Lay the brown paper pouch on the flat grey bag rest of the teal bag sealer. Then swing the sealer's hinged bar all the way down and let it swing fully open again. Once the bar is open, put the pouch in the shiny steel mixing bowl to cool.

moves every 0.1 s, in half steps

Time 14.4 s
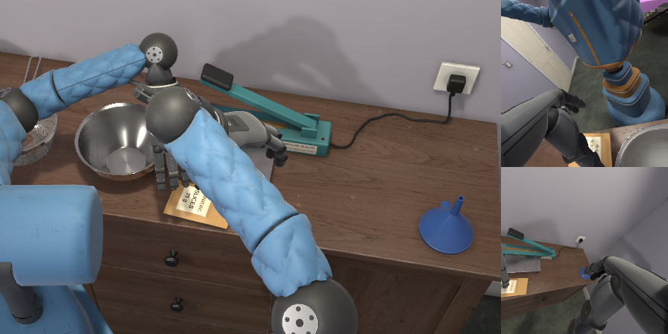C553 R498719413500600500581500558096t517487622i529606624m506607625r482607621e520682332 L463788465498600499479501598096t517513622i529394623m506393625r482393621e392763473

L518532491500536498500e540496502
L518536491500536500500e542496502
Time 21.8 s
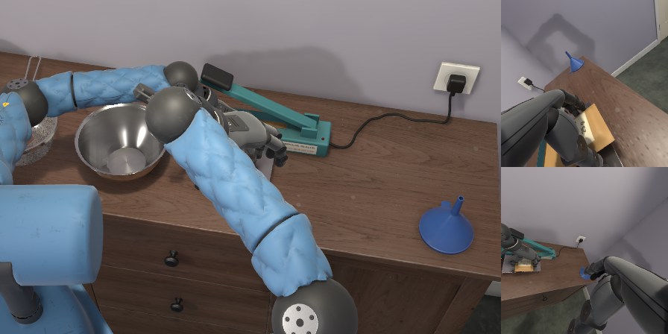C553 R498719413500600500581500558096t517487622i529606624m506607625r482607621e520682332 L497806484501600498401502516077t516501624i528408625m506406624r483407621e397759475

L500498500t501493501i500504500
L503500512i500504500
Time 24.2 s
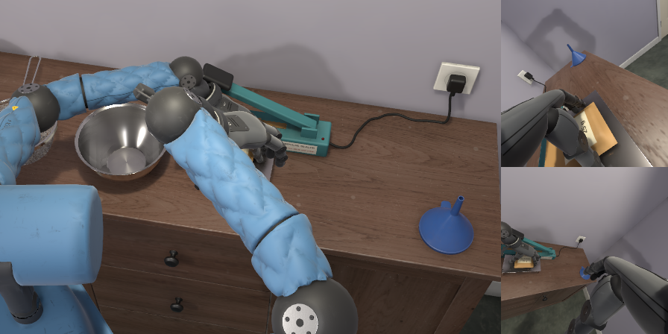C553 R498719413500600500581500558096t517487622i529606624m506607625r482607621e520682332 L498811492501600498401501516096t517513621i529394623m506393624r482393621e402761474

L498474496
L494448494500498502500
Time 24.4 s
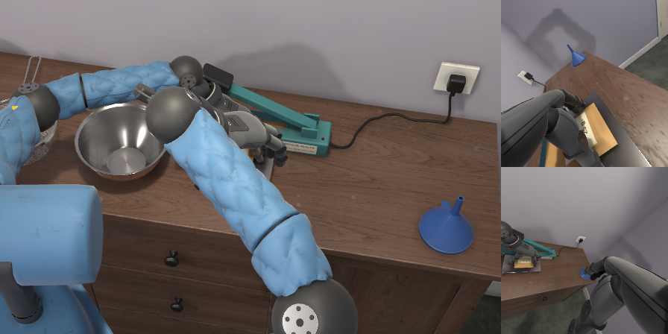C553 R498719413500600500581500558096t517487622i529606624m506607625r482607621e520682332 L498810492500600498401501516096t517513621i529394623m506393624r482393621e402760474

L480426497500492506500
L466414500502486510500e479454515
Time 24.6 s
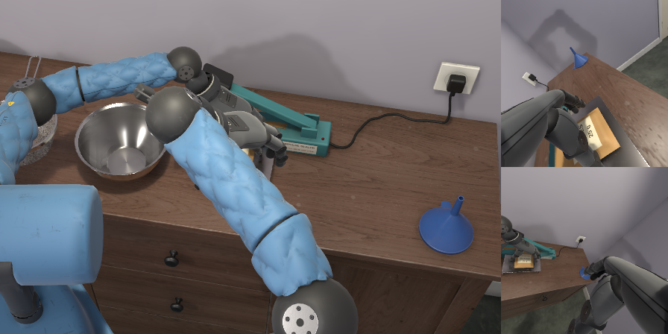C553 R498719413500600500581500558096t517487622i529606624m506607625r482607621e520682332 L496802492498600498401499513096t517513622i529394623m506393624r482393621e400757475

L456408502501480514500
L448410504499478518500
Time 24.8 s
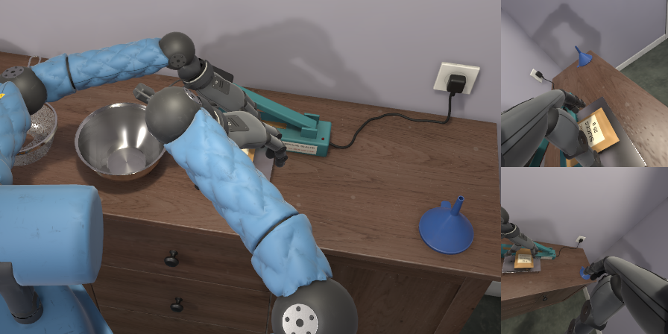C553 R498719413500600500581500558096t517487622i529606624m506607625r482607621e520682332 L493795492495600499400495508096t517513622i529394623m506393624r482393621e397751477

L446410504499478518500
L446410508501478518500
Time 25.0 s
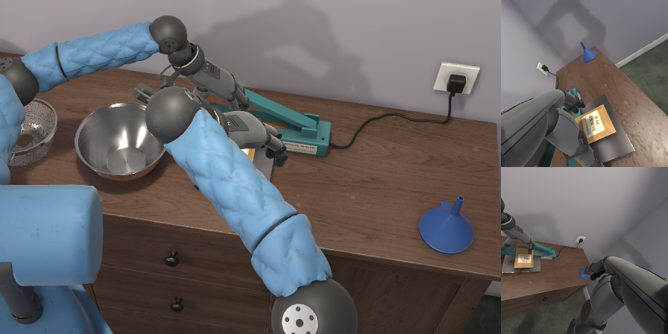C553 R498719413500600500581500558096t517487622i529606624m506607625r482607621e520682332 L485783493487599497401487497096t517513622i529394623m506393624r482393621e394746478

L449418524501478518500
L458430542501480516500
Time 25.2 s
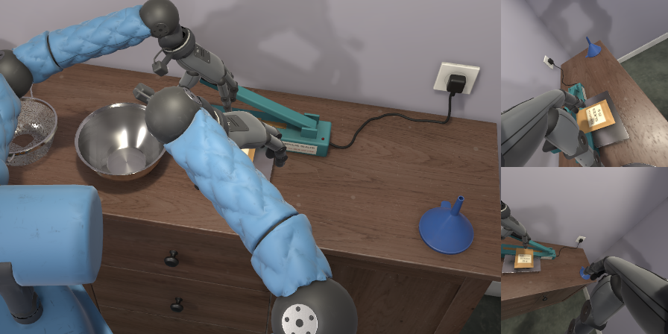C553 R498718413500600500581500558096t517487622i529606624m506607625r482607621e520682332 L479774496481598497403480489096t517513622i529394623m506393624r482393621e393742478

L477460565500486510500
L494490578500494504500
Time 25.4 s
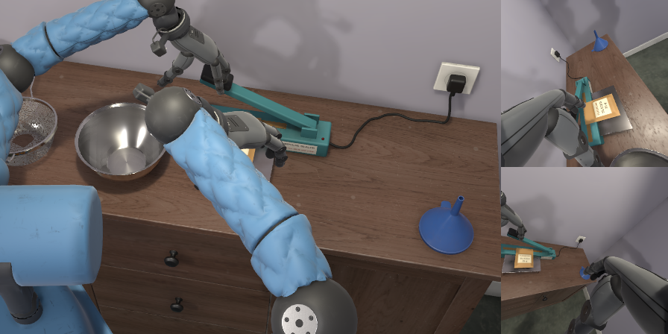C553 R498718413500600500581500558096t517487622i529606624m506607625r482607621e520682332 L476769503477597495404477483096t517513622i529394623m506393624r482393621e395740479

L501504566
L502504544
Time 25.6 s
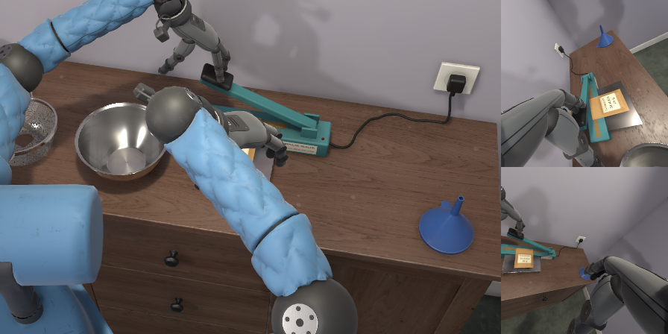C553 R498719413500600500581500558096t517487622i529606624m506607625r482607621e520682332 L476770511476597494405476482096t517513622i529394623m506393624r482393621e399739479

L501502518
L500498502
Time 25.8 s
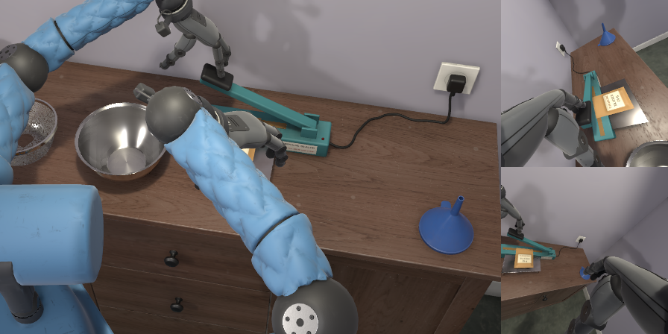C553 R498719413500600500581500558096t517487622i529606624m506607625r482607621e520682332 L476770514476597495405476482096t517513622i529394623m506393624r482393621e400739479

hold
hold
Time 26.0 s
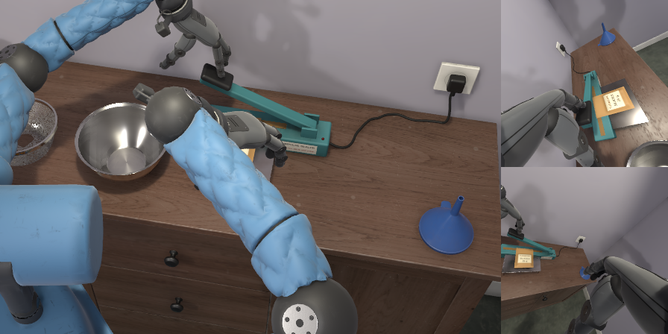C553 R498719413500600500581500558096t517487622i529606624m506607625r482607621e520682332 L476770514476597495405476482096t517513622i529394623m506393624r482393621e400739479

L496514498
L488532497502500502500
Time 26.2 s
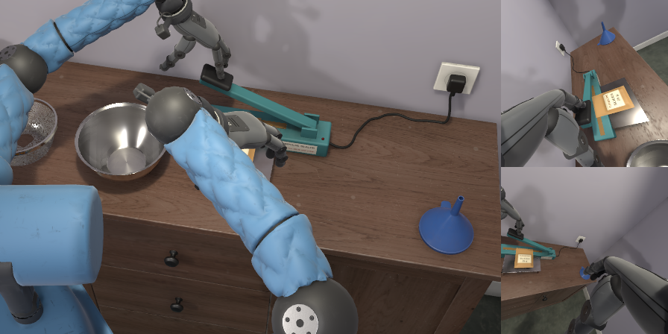C553 R498718413500600500581500558096t517487622i529606624m506607625r482607621e520682332 L476773514476597496405476482096t517513622i529394623m506393624r482393621e400740479

L480544499
L474552501500500500500e474514499
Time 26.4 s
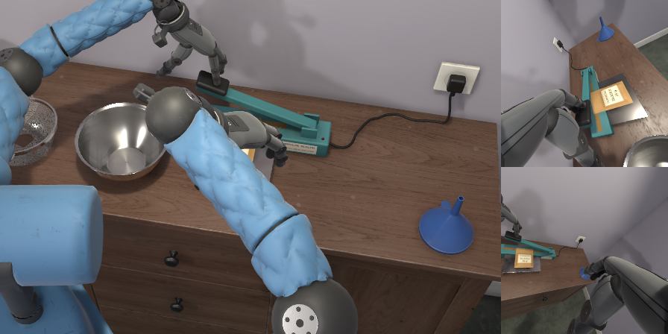C553 R498719413500600500581500558096t517487622i529606624m506607625r482607621e520682332 L474778515476597496405476482096t517513622i529394623m506393624r482393621e397742479

L474558501m500499500
L478560501
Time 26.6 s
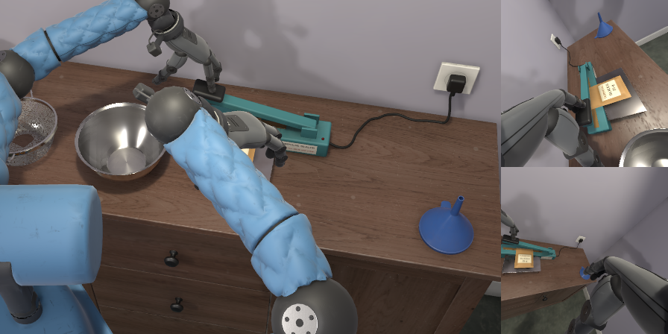C553 R498718413500600500581500558096t517487622i529606624m506607625r482607621e520682332 L471785515476597496405476482096t517513622i529394623m506392624r482393621e393743478

L482556499m500500501
L486548499
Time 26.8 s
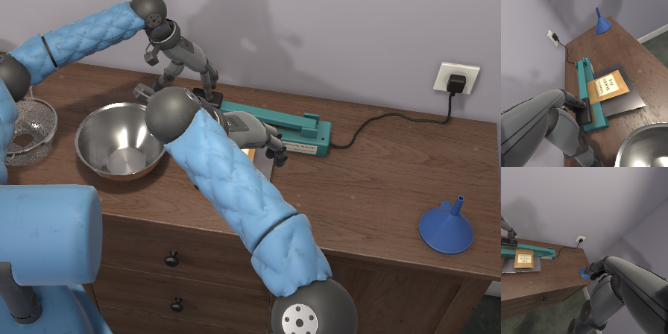C553 R498719413500600500581500558096t517487622i529606624m506607625r482607621e520682332 L470789515476597496404476482096t517513622i529394623m506392624r482393621e391746478

L490536500
L492526498
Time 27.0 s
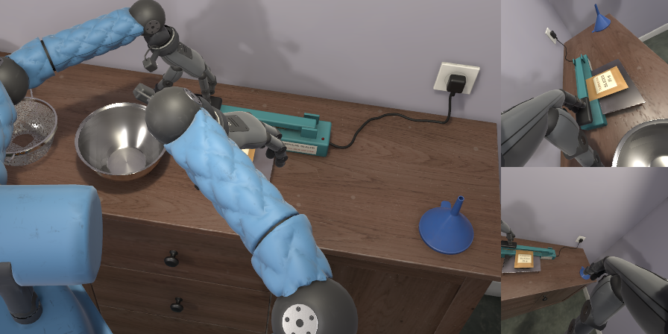C553 R498719413500600500581500558096t517487622i529606624m506607625r482607621e520682332 L469794516477597496404476483096t517513622i529394623m506392624r482393621e390747478

L494514498
Lm500501501
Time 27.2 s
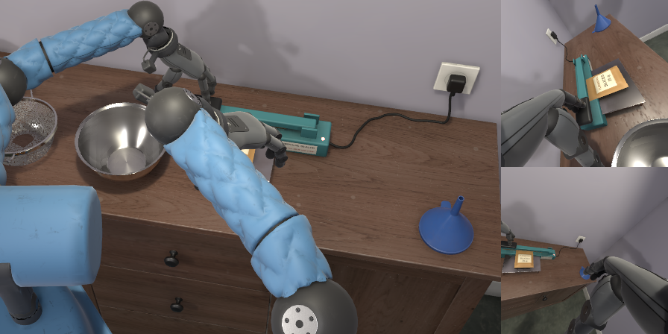C553 R498718413500600500581500558096t517487622i529606624m506607625r482607621e520682332 L469795515478597496404478482096t517513622i529394623m506392624r482393621e389747477

Lm500502501
hold
